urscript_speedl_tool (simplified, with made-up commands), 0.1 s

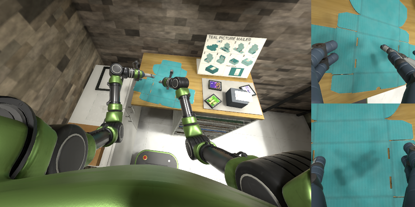R 105 733 547, 16 82 56, 98 -4 -21, 126, tips 0 -75 146, 12 74 147, -12 74 147. L -67 678 561, 44 78 44, 90 -37 -25, 85, tips 0 52 145, 12 -50 147, -12 -50 147. Base. Camera 815, 0 89 46, 100 0 0

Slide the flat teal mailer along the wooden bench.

right: speedl(in_tool([-0.095, -0.005, 0.146, 0.00, 0.00, 0.00]), a=5)
right: rq_move(0)
right: set_thumb([0.000, 0.000, 0.000])
right: set_index([0.000, 0.000, 0.000])
right: set_middle([0.000, 0.000, 0.000])
left: speedl(in_tool([0.023, -0.016, 0.039, -0.14, 0.04, 0.05]), a=5)
left: rq_move(83)
left: set_thumb([0.000, 0.000, 0.000])
left: set_index([0.000, 0.000, 0.000])
left: set_middle([0.000, 0.000, 0.000])
set_base([0.000, 0.000, 0.00])
